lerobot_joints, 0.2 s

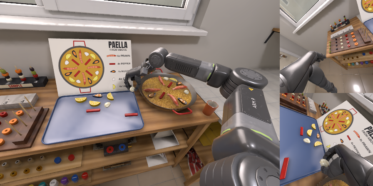R joints 109 74 -99 98 94 -54 -2, 535 -369 89, 0 0 -100, 90 43 0, 22, tips 15 28 124, 24 65 125, 7 65 125, -10 42 56, -22 41 51. L joints 75 76 -27 112 80 -97 28, 443 400 240, 0 0 -100, -100 0 0, 96, tips 15 12 123, 21 -106 124, 4 -106 125, -13 -107 122, -28 -104 102. Torso joints 191. Base. Head -39 34. Camera 137 -56 484, 56 -52 -64, -62 -78 9
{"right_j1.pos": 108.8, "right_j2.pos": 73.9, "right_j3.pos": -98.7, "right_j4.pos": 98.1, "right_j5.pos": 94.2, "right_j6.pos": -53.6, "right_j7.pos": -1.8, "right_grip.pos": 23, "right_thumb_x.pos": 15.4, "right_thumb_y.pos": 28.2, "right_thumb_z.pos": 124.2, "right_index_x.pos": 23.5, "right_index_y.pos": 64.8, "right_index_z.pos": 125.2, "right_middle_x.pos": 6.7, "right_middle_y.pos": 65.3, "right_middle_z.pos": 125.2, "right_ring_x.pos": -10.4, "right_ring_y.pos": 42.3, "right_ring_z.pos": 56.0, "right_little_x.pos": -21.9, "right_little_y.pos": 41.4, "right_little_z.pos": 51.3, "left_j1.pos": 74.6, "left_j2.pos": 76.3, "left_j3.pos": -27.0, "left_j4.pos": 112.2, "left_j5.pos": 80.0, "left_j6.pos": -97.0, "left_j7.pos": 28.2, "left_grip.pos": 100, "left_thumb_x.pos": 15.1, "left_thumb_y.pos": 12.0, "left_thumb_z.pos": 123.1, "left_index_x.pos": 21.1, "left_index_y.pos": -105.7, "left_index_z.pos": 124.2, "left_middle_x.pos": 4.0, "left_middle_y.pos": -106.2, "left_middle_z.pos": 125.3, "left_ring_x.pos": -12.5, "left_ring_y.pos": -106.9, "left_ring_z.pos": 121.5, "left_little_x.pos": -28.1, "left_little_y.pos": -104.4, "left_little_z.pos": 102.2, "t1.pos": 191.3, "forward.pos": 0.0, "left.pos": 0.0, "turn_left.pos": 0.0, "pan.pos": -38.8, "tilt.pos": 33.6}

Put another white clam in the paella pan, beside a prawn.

{"right_j1.pos": 108.8, "right_j2.pos": 74.2, "right_j3.pos": -98.8, "right_j4.pos": 83.1, "right_j5.pos": 108.7, "right_j6.pos": -57.4, "right_j7.pos": -27.2, "right_grip.pos": 7, "right_thumb_x.pos": 15.8, "right_thumb_y.pos": 37.3, "right_thumb_z.pos": 121.9, "right_index_x.pos": 22.9, "right_index_y.pos": 60.8, "right_index_z.pos": 124.2, "right_middle_x.pos": 6.4, "right_middle_y.pos": 61.1, "right_middle_z.pos": 123.6, "right_ring_x.pos": -10.7, "right_ring_y.pos": 42.6, "right_ring_z.pos": 55.6, "right_little_x.pos": -21.1, "right_little_y.pos": 40.5, "right_little_z.pos": 52.2, "left_j1.pos": 75.3, "left_j2.pos": 76.1, "left_j3.pos": -26.9, "left_j4.pos": 112.1, "left_j5.pos": 80.1, "left_j6.pos": -97.6, "left_j7.pos": 28.2, "left_grip.pos": 100, "left_thumb_x.pos": 15.1, "left_thumb_y.pos": 12.0, "left_thumb_z.pos": 123.1, "left_index_x.pos": 21.1, "left_index_y.pos": -105.7, "left_index_z.pos": 124.2, "left_middle_x.pos": 4.0, "left_middle_y.pos": -106.2, "left_middle_z.pos": 125.3, "left_ring_x.pos": -12.5, "left_ring_y.pos": -106.9, "left_ring_z.pos": 121.5, "left_little_x.pos": -28.1, "left_little_y.pos": -104.4, "left_little_z.pos": 102.2, "t1.pos": 189.0, "forward.pos": -0.2, "left.pos": -0.1, "turn_left.pos": 0.0, "pan.pos": -38.7, "tilt.pos": 33.6}
